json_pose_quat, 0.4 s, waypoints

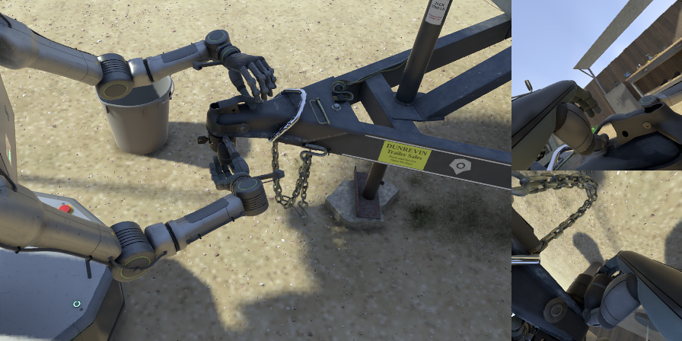R 654 118 410, -7 96 25, 6 26 -96, 65, tips 18 17 148, 25 101 149, 5 98 149, -15 94 145, -33 96 130. L 743 143 546, 17 -81 -57, -11 56 -82, 46, tips 18 -24 148, 25 -87 149, 5 -87 149, -15 -89 145, -33 -91 130. Camera 327 -973 1462, 25 66 -71, 94 -33 3
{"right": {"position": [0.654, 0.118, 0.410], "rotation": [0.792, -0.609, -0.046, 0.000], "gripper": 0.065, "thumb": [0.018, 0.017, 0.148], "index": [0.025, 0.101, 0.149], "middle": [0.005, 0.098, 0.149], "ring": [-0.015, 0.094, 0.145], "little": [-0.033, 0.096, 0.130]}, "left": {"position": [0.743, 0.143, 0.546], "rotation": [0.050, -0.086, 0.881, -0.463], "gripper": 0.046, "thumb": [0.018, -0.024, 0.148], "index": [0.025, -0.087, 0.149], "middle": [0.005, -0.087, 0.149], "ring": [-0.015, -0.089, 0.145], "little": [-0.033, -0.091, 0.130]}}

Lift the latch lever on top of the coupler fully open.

{"right": {"position": [0.654, 0.117, 0.409], "rotation": [0.793, -0.608, -0.045, -0.001], "gripper": 0.050, "thumb": [0.021, 0.051, 0.140], "index": [0.024, 0.076, 0.145], "middle": [0.005, 0.085, 0.146], "ring": [-0.015, 0.092, 0.145], "little": [-0.033, 0.095, 0.130]}, "left": {"position": [0.745, 0.143, 0.554], "rotation": [0.051, -0.086, 0.876, -0.471], "middle": [0.005, -0.088, 0.149]}}
